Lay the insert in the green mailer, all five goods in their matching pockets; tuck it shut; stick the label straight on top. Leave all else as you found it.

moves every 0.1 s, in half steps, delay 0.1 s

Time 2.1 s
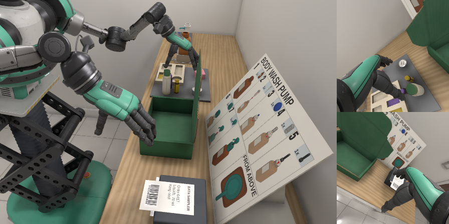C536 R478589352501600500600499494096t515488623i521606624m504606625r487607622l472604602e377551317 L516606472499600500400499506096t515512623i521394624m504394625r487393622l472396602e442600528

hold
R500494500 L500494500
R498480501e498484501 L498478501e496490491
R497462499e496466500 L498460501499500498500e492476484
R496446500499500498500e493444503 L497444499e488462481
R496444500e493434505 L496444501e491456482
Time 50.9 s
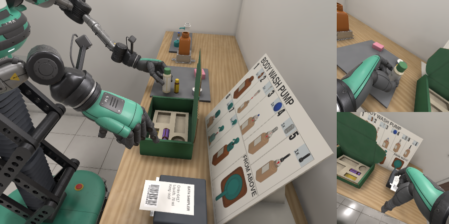C536 R482587347502597524599500490072t515488623i515605624m506544575r490540566l479539560e380557301 L501618467556553436424501435014t515473624i515432625m507456569r490460561l479460555e399569540

L511450474533512507500
L516460453537514507500m500500497r500499498l500499498
L520468435538514509500
L521470427540514508500e568508454
L523472425540514508500t502483495m500499498r499499499l500499499
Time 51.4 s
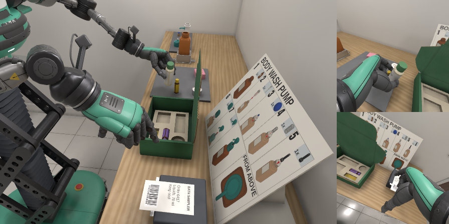C536 R482587347502597524599500490072t515488623i515605624m506544575r490540566l479539560e380557301 L505608458545573449417514446014t515473624i515432625m507456564r490459558l479459552e411568534

L523472425539514506500
L520478424537514507500
L521482421537514507500r500499499
L520488417540514508500
L521492415540514508500e565488406
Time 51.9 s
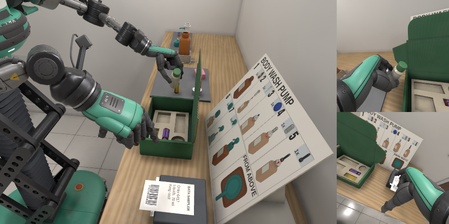C536 R482587347502597524599500490072t515488623i515605624m506544575r490540566l479539560e380558301 L510603439535589471410523463014t515473624i515432625m507455563r490458556l478458551e429570516

L517500412539514506500e559482402
L517506412537514507500
L514516420537514507500
L512524431537514507500
L507538450539514506500
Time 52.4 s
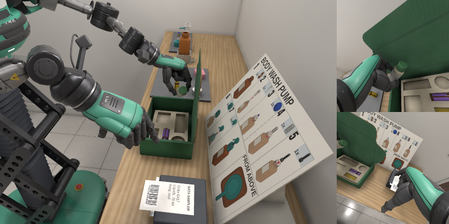C536 R482587347502597524599500490072t515488623i515605624m506544575r490540566l479539560e380557301 L514605419526597499405525483014t515473624i515432625m507455563r490458556l478458551e440566491

L503548464537514507500
L501558480537514507500
L498560488534512506500
L498550494527510504500e499500464
L499536496519508504500
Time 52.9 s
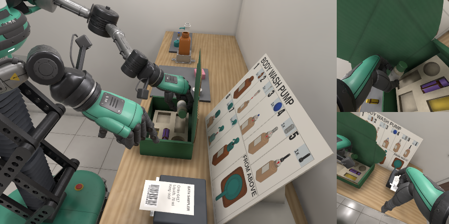C536 R482587347502597524599500490072t515488623i515605624m506544575r490540566l479539560e380557301 L514618413521594527402521502014t515473624i515432625m507455563r490458556l478458551e441566476

L500518500511504502500
hold
L498500501500500500500
hold
hold
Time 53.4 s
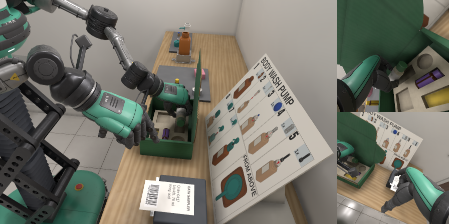C536 R482587347502597524599500490072t515488623i515605624m506544575r490540566l479539560e380557301 L514622413521592533402520506014t515473624i515432625m507455563r490458556l478458551e441566474

hold
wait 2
L499502503498502501500
L499506503496504500500
L499512503
L498516501t501484495r500499500
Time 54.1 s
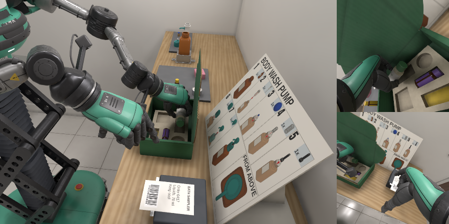C536 R482587347502597524599500490072t515488623i515605624m506544575r490540566l479539560e380557301 L514623413521593531402520507014t515473624i515432625m507455563r490458556l478458551e441567476

L499516503
L498514505502500499500
L498508507
L501504508504500500500
L500502506504500500500
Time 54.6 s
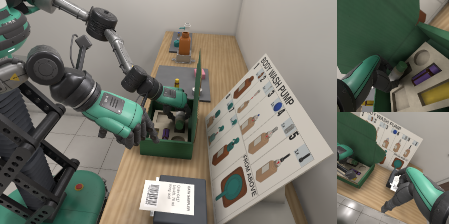C536 R482587347502597524599500490072t515488623i515605624m506544575r490540566l479539560e380557301 L514626415522592532402520508014t515473624i515432625m507455563r490457556l478458551e440568476

L501502502506500500500
hold
L500502500504500499500
hold
hold
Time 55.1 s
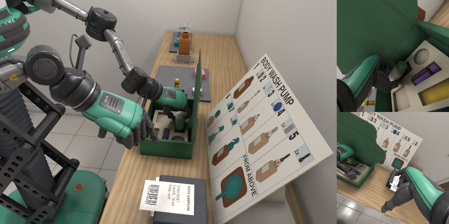C536 R482587347502597524599500490072t515488623i515605624m506544575r490540566l479539560e380557301 L514626415522591535402520508014t515473624i515432625m507455563r490457556l478458551e440568475

hold
hold
Lt500484496
hold
hold
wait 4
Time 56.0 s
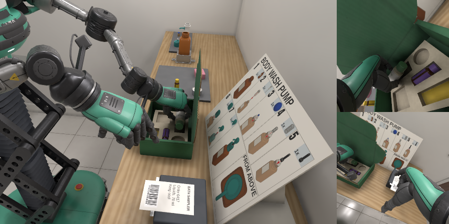C536 R482587347502597524599500490072t515488623i515605624m506544575r490540566l479539560e380557301 L514626415522591535402520508014t515473624i515432625m507455563r490457556l478458551e440568475

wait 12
Lt500492498i501509498
L501500502t501500500i500501500
Lt500501500i500499500
L501498502t500502500i500499500
L498496501t499503500i500499500
L498492501t499503500i500498500
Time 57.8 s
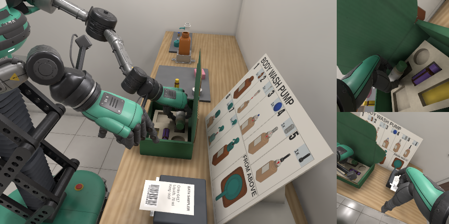C536 R482587347502597524599500490072t515488623i515605624m506544575r490540566l479539560e380557301 L514626415522591535402520508018t515475624i514429625m507455563r490457556l478458551e440568475

L501480502494500500500t500506500i500496500m500501504r500501502l500501501
L500470506486500503500m500501506r500502506l501503503
L498460516476502505500m500500506r500501505l501502505
L494456530469504508500m500500506l500501503
L488458558464504507500m500500505r500500502l500500502e491490611
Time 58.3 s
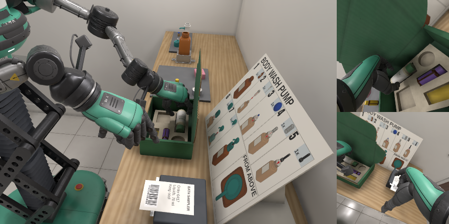C536 R482587346502597524600500490072t515488623i515605624m506544575r490540566l479539560e380557301 L514620416520595524402519507025t515481624i514425625m507456569r490459561l479461555e441567485

L482464580462504508500m500500504r500500502l500500502
L478468592462504508500r500500502
L476472595462504508500r500500502l501500502
L483476594462504508500
L488480590463504510500r500501501l500500502
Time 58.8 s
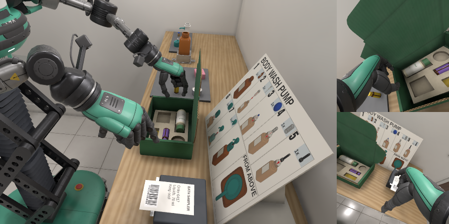C536 R482587347502597524600500490072t515488623i515605624m506544575r490540566l479539560e380557301 L509612435515599492401515505025t515481624i514425625m507456574r490459564l479461558e431565517

L494484586461504511500r500501501l500500501e441474591
L497488582461504509500r500501501e442470578
L505492580461504509500
L509496578462504508500
L514500574463504510500
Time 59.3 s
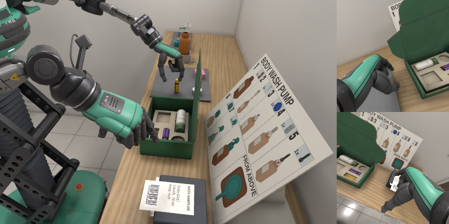C536 R482587347503597524599500490072t515488623i515605624m506544575r490540566l479539560e380557301 L508608455507591460401509504025t515481624i514425625m507456574r490460566l479461559e417559535

L517502573463504510500
L520502569461502509500
L520506569461502509500
L518508564461504509500
L516512554462504506500
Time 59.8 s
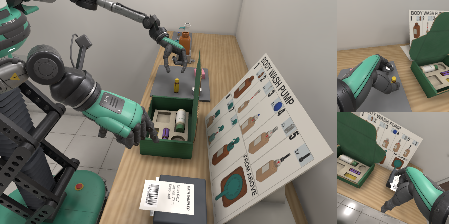C536 R482587347502597524599500490072t515488623i515605624m506544575r490540566l479539560e380557301 L512608473499574433400503504025t515481624i514425625m507456574r490460566l479461559e411560539

L510520531464504505500
L504528511467504504500
L499530496474502504500
L497526493480502503500
L497514493
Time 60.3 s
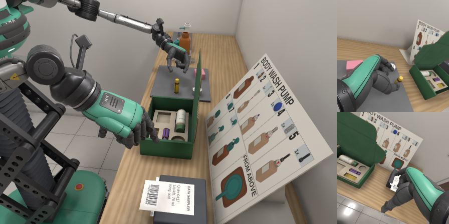C536 R482587347502597524599500490072t515488623i515605624m506544575r490540566l479539560e380557301 L514614477495553415400500506025t515481624i514425625m507456574r490460566l479461559e411570533

L499506496
hold
hold
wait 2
L501498497
hold
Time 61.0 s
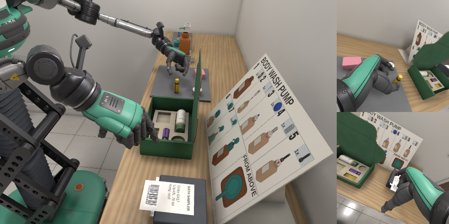C536 R482587347502597524599500490072t515488623i515605624m506544575r490540566l479539560e380557301 L513615477494550414400500507025t515481624i514425625m507456574r490460566l479461559e412571532

L499498498
hold
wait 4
L499502498i500501500
L500516489t500496501i500505500
L498532479499500503500
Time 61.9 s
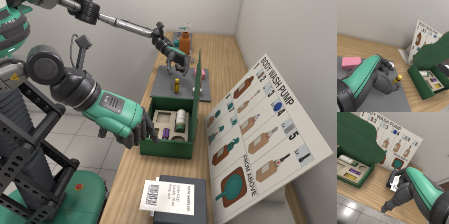C536 R482587347502597524599500490072t515488623i515605624m506544575r490540566l479539560e380557301 L513616476494550414400500507024t515481624i515427626m507456574r490460566l479461559e412572532

L498540473t500496500
L498538473t500496499i501506499
L498528479t500498500i500501500
L499516485
L500506494
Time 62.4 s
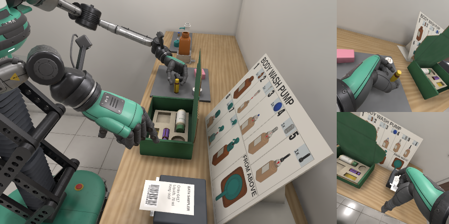C536 R482587347502597524599500490072t515488623i515605624m506544575r490540566l479539560e380557301 L513624470493550413400499507017t515476624i515431625m507456574r490460566l479461559e413576527

hold
L500500500
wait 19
Lt500496500i500504500
Lt500494500i500506500
Li500506500
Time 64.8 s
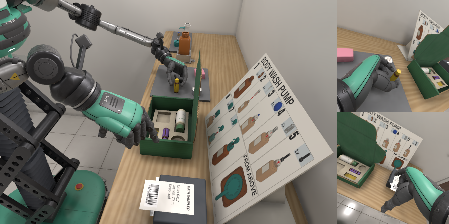C536 R482587347502597524599500490072t515488623i515605624m506544575r490540566l479539560e380557301 L513624470493550414400499507014t515474625i515433626m507456574r490460566l479461559e413576527

Lt500495500i501506500
Lt500495500i501506500
Lt500495500i501506500
Lt500496499i500505499
Lt500491497i501509497m500500498r500499498l500500498
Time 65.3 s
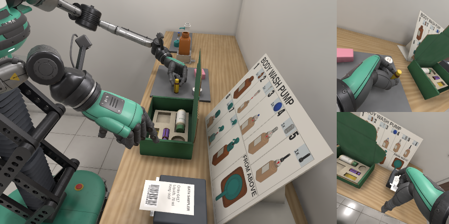C536 R482587347502597524599500490072t515488623i515605624m506544575r490540566l479539560e380557301 L513624470493550413400499507006t515469625i516439627m507456574r490460566l479461559e413576527

Lt501487495i502513495m500500497r500500497l501500497
Lm500500497r500500497
L500494500t501485495i502514495m500500497r500500497l501499497
L500478500502500499500m500500497r500500497e501482515
L500458500506502500500m500500497r500500497l500500498
